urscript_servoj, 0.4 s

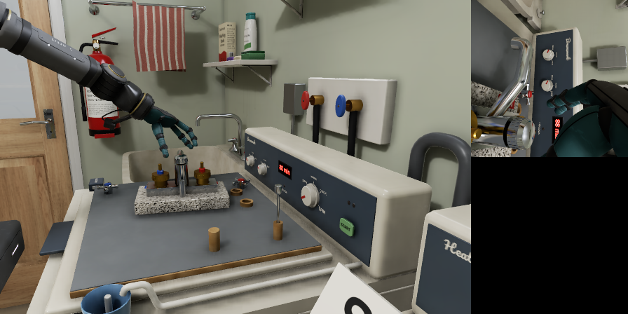R joints -10 10 18 109 -58 23 24, 534 166 156, 38 -39 -84, 77 63 6, 81, tips 13 -9 104, 20 86 105, 5 88 105. Torso joints 578. Base. Camera 414 -615 335, 31 92 -25, 95 -32 0
servoj([-0.1788, 0.1666, 0.3065, 1.9002, -1.0098, 0.4021, 0.4104])
rq_move(0)
set_thumb([0.013, -0.009, 0.104])
set_index([0.020, 0.086, 0.105])
set_middle([0.005, 0.088, 0.105])
set_torso([0.578])
set_base([0.000, 0.000, 0.0000])

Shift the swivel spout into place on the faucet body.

servoj([0.2387, 0.1690, 0.6146, 1.8427, -0.1167, 0.3568, -0.6681])
rq_move(98)
set_thumb([0.013, 0.010, 0.105])
set_index([0.020, 0.072, 0.105])
set_middle([0.005, 0.068, 0.105])
